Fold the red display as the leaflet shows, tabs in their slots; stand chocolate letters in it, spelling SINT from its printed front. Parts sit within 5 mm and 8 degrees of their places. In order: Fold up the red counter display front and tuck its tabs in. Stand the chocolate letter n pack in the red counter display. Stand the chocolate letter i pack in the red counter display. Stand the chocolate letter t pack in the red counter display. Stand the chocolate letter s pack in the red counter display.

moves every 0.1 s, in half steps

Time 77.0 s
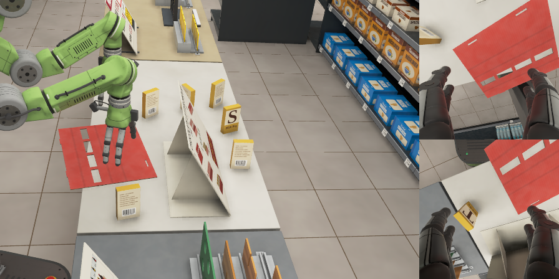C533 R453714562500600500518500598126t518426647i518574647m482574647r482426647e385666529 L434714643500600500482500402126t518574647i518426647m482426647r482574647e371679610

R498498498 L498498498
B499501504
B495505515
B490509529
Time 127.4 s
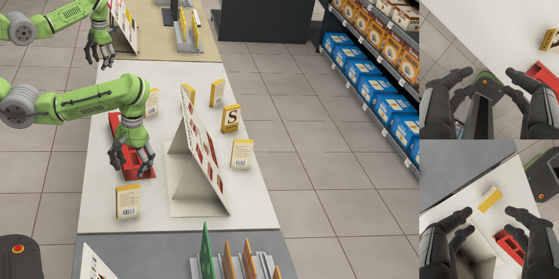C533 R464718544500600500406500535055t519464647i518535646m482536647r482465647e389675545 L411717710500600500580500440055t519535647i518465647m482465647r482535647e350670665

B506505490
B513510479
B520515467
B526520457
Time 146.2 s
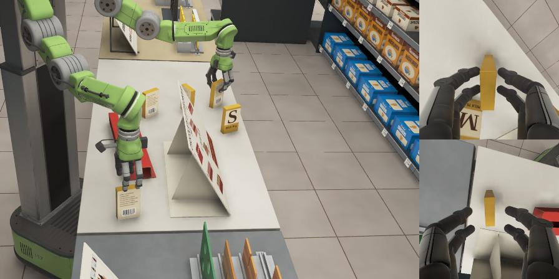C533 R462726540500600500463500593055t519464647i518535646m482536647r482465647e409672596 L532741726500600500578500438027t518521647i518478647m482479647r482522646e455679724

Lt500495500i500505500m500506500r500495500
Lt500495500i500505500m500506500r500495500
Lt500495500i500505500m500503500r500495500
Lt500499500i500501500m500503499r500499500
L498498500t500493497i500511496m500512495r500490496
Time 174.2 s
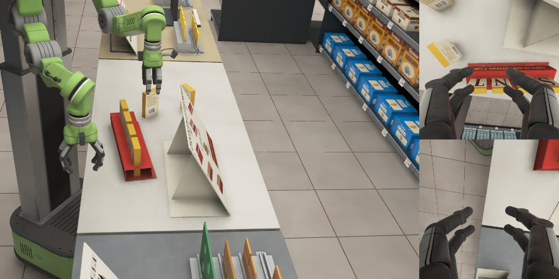C533 R427723549500600500595500531055t519465647i518536646m482535647r482465647e386670614 L467711657500600500525500403055t518535646i518465646m482465646r482535647e423673716

done
